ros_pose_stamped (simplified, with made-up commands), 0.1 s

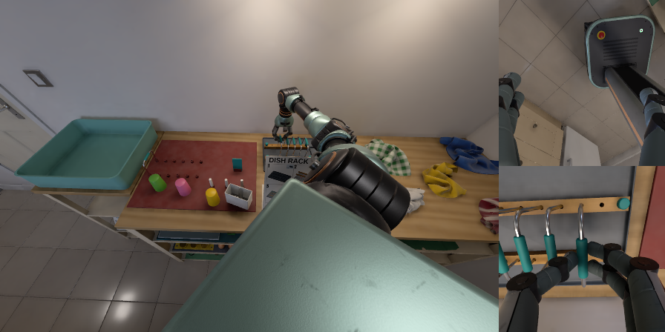R 407 -695 988, -1 0 -100, 78 62 -1, 7, tips 0 -12 146, 12 12 146, -12 12 147. L 145 258 868, -5 -4 -100, -16 -99 4, 126, tips 0 75 145, 12 -74 147, -12 -74 147. Base. Head -50 51. Camera 100 -61 1602, 40 -48 -78, -77 -64 0
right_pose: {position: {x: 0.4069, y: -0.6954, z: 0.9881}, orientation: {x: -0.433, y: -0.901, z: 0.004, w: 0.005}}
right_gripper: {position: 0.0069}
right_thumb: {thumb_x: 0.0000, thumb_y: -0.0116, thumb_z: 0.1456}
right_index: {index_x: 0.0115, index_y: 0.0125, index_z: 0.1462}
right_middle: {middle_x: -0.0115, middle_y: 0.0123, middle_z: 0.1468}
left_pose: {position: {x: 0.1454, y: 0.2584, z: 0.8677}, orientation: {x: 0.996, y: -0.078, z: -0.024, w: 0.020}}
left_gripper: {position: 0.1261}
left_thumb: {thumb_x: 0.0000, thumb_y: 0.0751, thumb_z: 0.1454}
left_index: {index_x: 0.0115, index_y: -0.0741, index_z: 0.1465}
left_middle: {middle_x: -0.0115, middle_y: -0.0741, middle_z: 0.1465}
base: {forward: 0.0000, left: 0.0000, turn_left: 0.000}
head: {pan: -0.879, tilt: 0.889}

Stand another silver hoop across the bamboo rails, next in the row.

right_pose: {position: {x: 0.4071, y: -0.6954, z: 0.9853}, orientation: {x: -0.434, y: -0.901, z: 0.004, w: 0.005}}
right_gripper: {position: 0.0000}
right_thumb: {thumb_x: 0.0000, thumb_y: -0.0006, thumb_z: 0.1408}
right_index: {index_x: 0.0115, index_y: 0.0037, index_z: 0.1426}
right_middle: {middle_x: -0.0115, middle_y: 0.0028, middle_z: 0.1428}
left_pose: {position: {x: 0.1452, y: 0.2585, z: 0.8676}, orientation: {x: 0.996, y: -0.078, z: -0.024, w: 0.020}}
base: {forward: 0.0003, left: 0.0000, turn_left: 0.000}
head: {pan: -0.878, tilt: 0.889}
